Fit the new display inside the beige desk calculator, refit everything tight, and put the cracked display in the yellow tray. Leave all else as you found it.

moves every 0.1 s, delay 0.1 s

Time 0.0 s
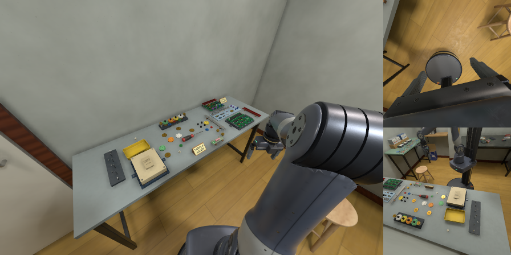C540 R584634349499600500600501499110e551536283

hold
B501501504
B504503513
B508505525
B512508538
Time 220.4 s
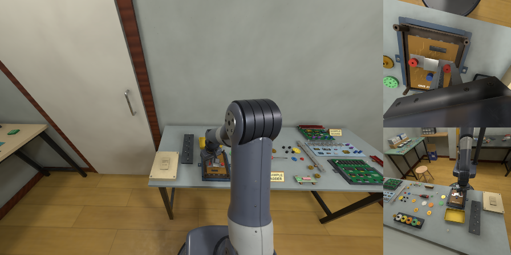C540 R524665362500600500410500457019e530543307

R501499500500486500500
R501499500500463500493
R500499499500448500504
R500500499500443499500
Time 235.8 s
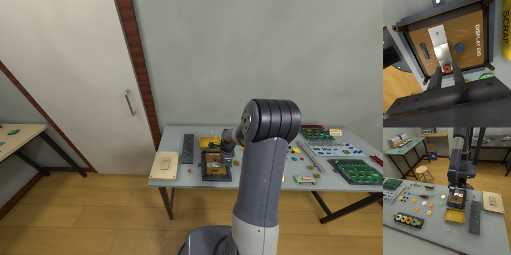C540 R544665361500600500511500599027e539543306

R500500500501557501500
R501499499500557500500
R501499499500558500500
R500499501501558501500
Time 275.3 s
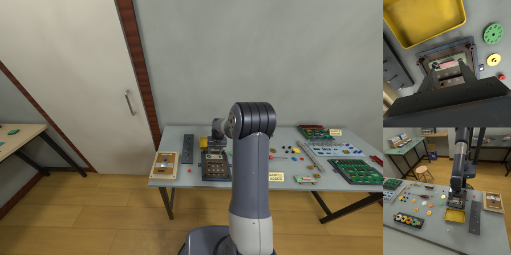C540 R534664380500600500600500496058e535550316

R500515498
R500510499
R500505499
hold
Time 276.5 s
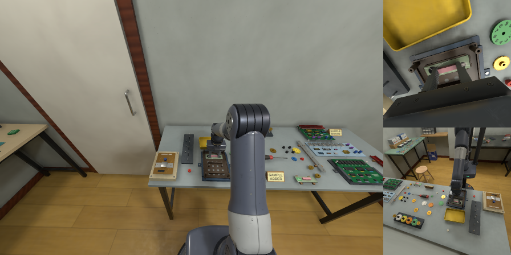C540 R534671380500600499600500496044e535553319

R500500499500500500493
hold
hold
R500495499
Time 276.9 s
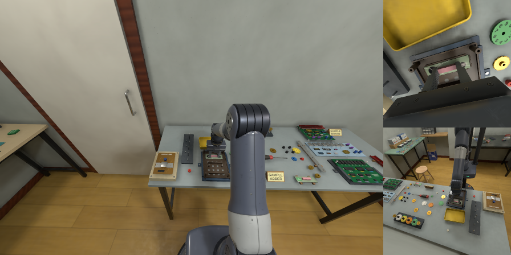C540 R534671380500600500600500496043e535553319

R500489499
R500478502
R500470507
R499469519500498500500
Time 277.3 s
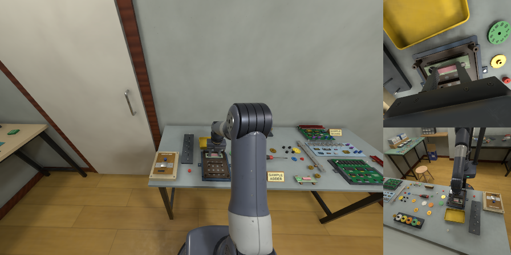C540 R534666380500600500600500496043e535551317

R497473533500497500500
R496485545500497500500
R496496551500497500500
R496507546500497500500
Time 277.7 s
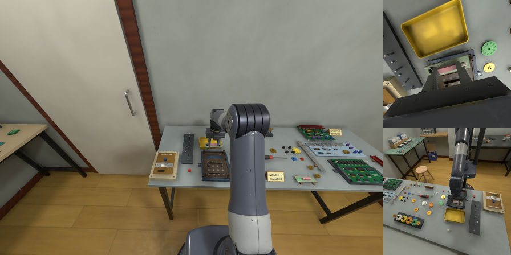C540 R533655394500600500600500500043e534555321

R497512536501497500500
R498512521
R499509509501499500500
hold
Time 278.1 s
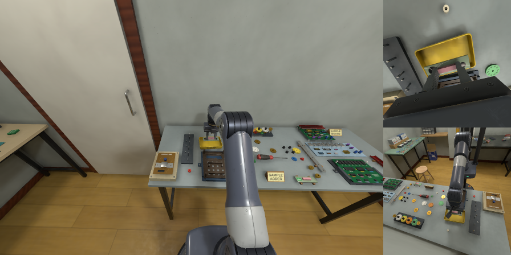C540 R532659409500600499600500504043e534568332

hold
R501499499
hold
hold
hold
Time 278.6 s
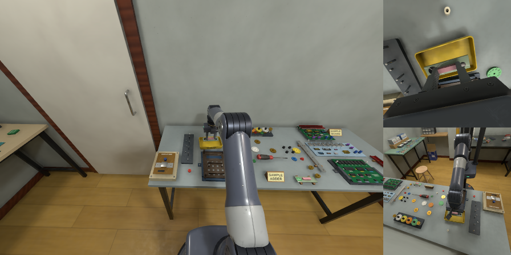C540 R532660410500600500600500504043e534569333

R500503499
R500509500
R501516500500499501500
R501521501
R501522500
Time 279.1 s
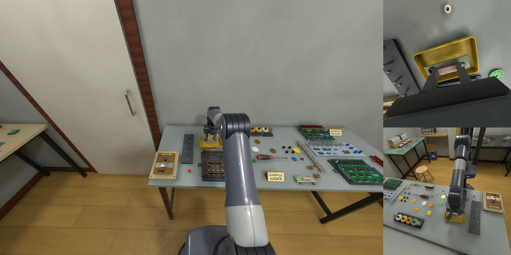C540 R532665411500600500600500505043e534571334

R500518499
R500511499
R500504499
R500501499
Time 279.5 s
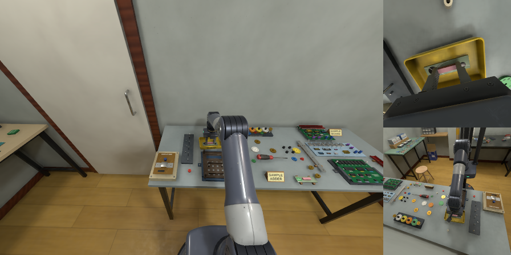C540 R532673411500600500600500505043e534575336

R500501499500500500515
hold
hold
R501500499
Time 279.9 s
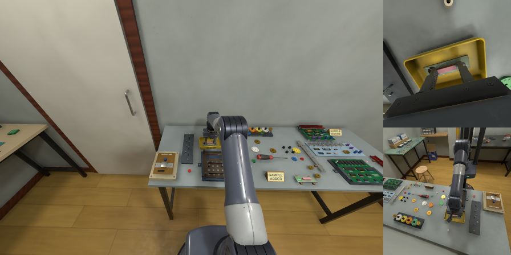C540 R531673411500600499600500505055e534575336

hold
hold
R501495499
R501489499
R503477498
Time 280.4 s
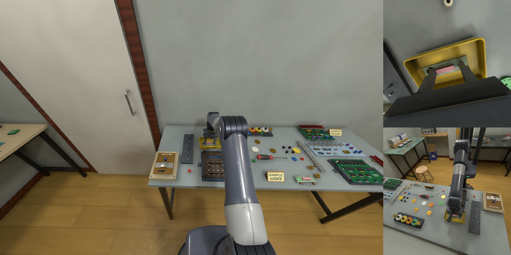C540 R532673411500600499600500505058e534575336

R507467496
R517463490500501500500
R528465484
R540475478500501500500
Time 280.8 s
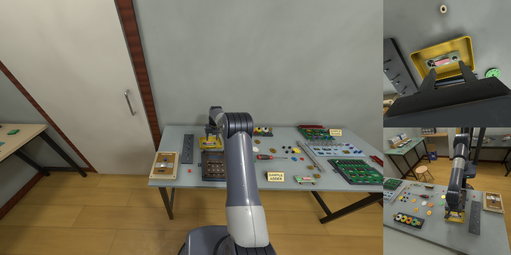C540 R535660409500600500600500505058e536567332

R548487474
R552494472500501500500
R552498471
R551499471500501500500
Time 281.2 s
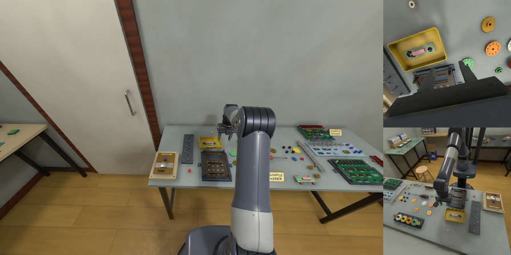C540 R555653398500600500600500503058e545558323

R552499470
R552499470
R552499471500501499500
R551500471
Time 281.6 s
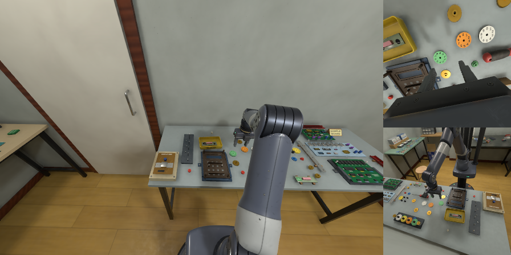C540 R577653385499600500600501502058e555553315

R551499471499501500500
R551499472499501500500
R552500471500501499500
R552500471500501499500
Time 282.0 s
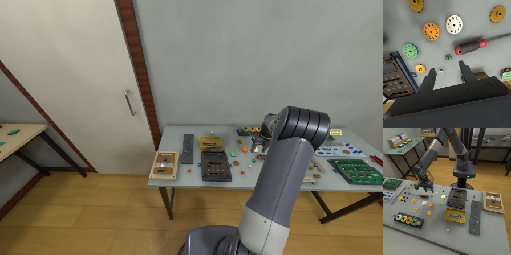C540 R600653373499600500600501501058e565552310

R551499471
R551499471500501500500
R551500471500502500500
R552500471
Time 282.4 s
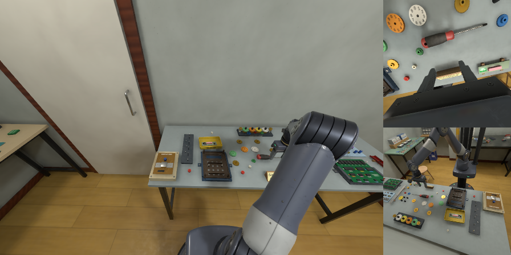C540 R623653360499600500600501500058e576553304

R551500471
R551501471499501499500
R548504474
R540510478500501499500
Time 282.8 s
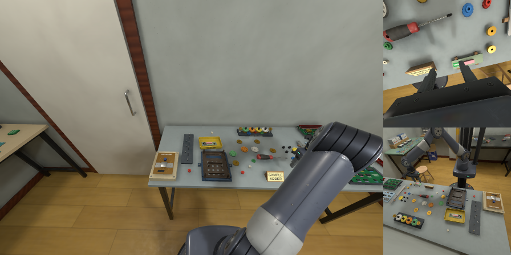C540 R645653347499600500600501498058e587558299

R529515482
R517514489
R507510496
R501505499
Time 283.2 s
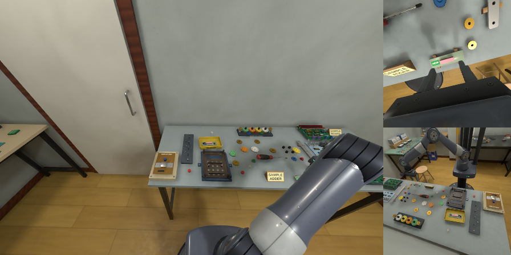C540 R660659345500600500600500500058e598565301

hold
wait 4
R499499500
hold
R499499500
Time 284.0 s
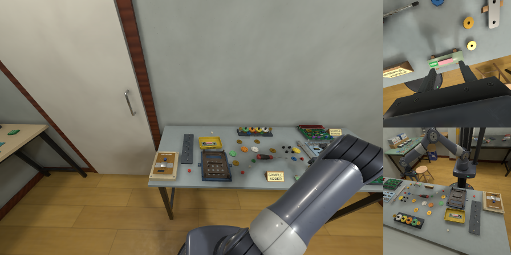C540 R659660339500600500600500497058e596566297

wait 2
R499502500
R498507500
R497513500500501500500
R497517501
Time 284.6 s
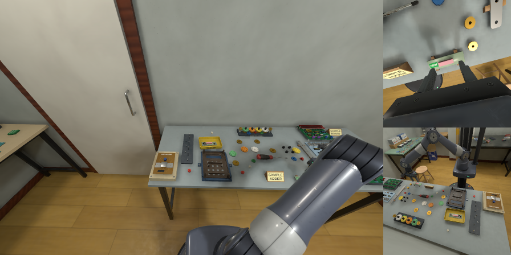C540 R659663340500600500600500497058e596566298

R497518501
R497516500
R498511500
R499505500
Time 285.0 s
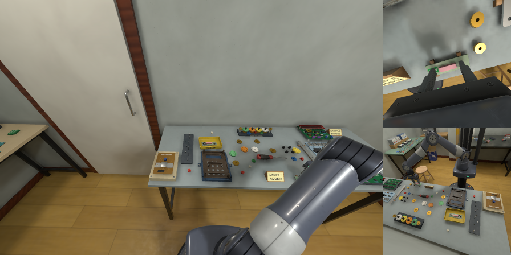C540 R658670340500600500600500496058e598569299

R500501500
hold
R499499499500500500493
hold
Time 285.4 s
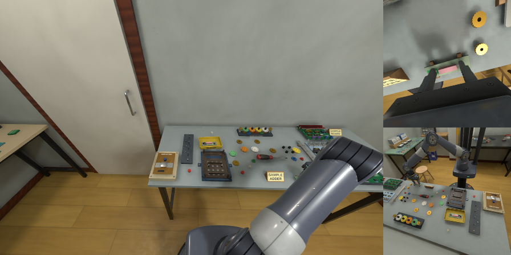C540 R658671340500600500600500496058e598570300

R499499500500500500493
R500499500500500500493
R499500500500500500493
R499500499500500500493
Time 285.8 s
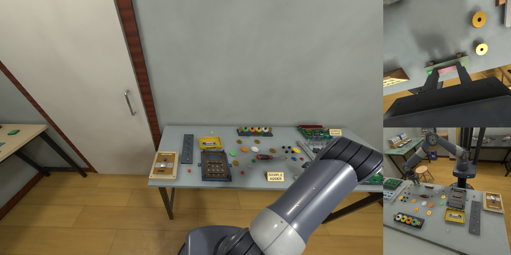C540 R658671340500600500600500496044e598570300

hold
R499500499500500500493
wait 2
R500495500
R499488500
R494476501
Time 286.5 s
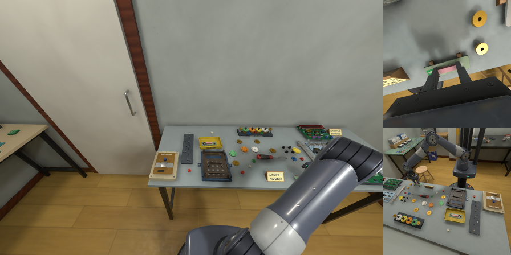C540 R658671340500600500600500496043e598570299

R487467504501500499500
R474466508
R462472511500500499500
R453482514500500499500
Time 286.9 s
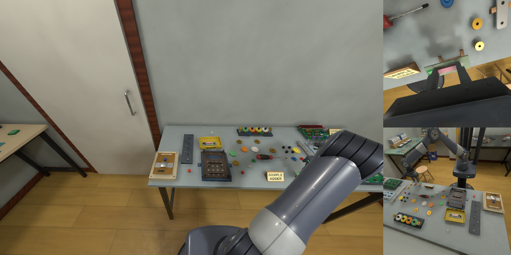C540 R653659348501600501600499499043e593561301

R447491516501500499500
R445496517501500499500
R445498517
R445499517501500500500
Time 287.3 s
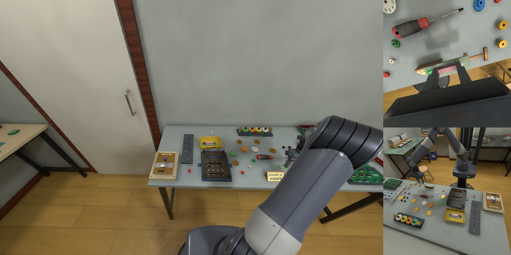C540 R630654349503600501600497496043e577551298

R446499517502500500500
R445499517502500500500
R446499516502500500500
R445500517
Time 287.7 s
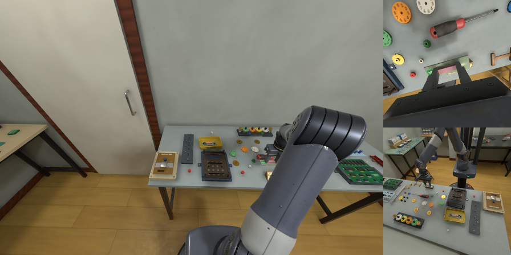C540 R606654357504600503600496496043e565545300

R445499517502500500500
R445499517
R446499517502500500500
R446500517502500500500
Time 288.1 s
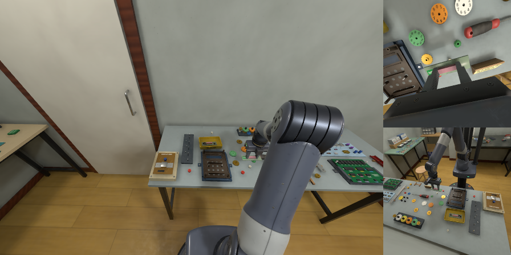C540 R582654365505600505600495495043e554543302

R446499517502500501500
R445499517502499501500
R446500517502499501500
R448503516502500501500
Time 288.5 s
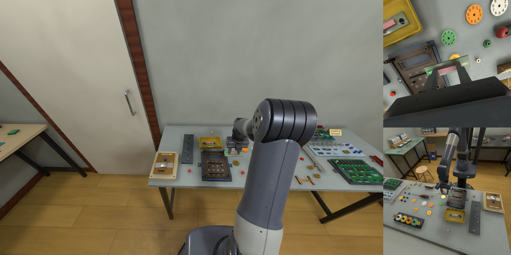C540 R558654373505600507600495496043e544542304

R452508514502500501500
R464517511502500501500
R477522507
R490519503
